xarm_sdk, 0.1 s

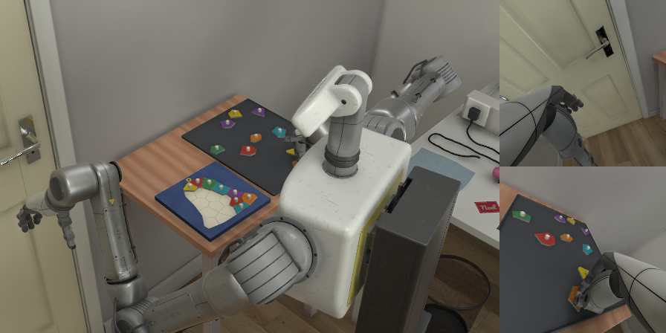R 386 -546 26, 0 0 -100, 64 -77 0, 0, tips 17 39 135, 17 64 136, 7 47 80, -11 43 71. L 635 226 224, 0 0 -100, -100 0 0, 104, tips 9 10 133, 25 -112 135, 6 -113 135, -11 -113 131. Base. Camera -297 971 1341, 38 -68 -63, -86 -51 3
right.set_servo_cartesian([385.7, -546.3, 26.0, -180.0, -0.1, 39.8])
right.set_gripper_position(1)
right.move_thumb(16.6, 39.4, 135.5)
right.move_index(17.0, 64.2, 136.3)
right.move_middle(6.8, 47.3, 80.4)
right.move_ring(-10.7, 43.5, 71.5)
left.set_servo_cartesian([634.7, 225.6, 224.4, 179.9, 0.1, -90.0])
left.set_gripper_position(850)
left.move_thumb(8.8, 9.9, 133.1)
left.move_index(24.9, -112.5, 134.8)
left.move_middle(6.5, -112.5, 135.3)
left.move_ring(-11.4, -113.1, 131.3)
base.move(0.0, 0.0, 0.0)

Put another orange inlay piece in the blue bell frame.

right.set_servo_cartesian([386.7, -545.2, 36.7, -179.9, -0.1, 40.0])
right.set_gripper_position(0)
right.move_thumb(17.4, 42.1, 134.2)
right.move_index(17.9, 59.2, 134.8)
right.move_middle(6.9, 47.2, 77.8)
right.move_ring(-10.7, 43.5, 69.5)
left.set_servo_cartesian([634.8, 225.3, 224.5, 179.9, 0.0, -90.0])
base.move(0.0, -0.2, 0.0)
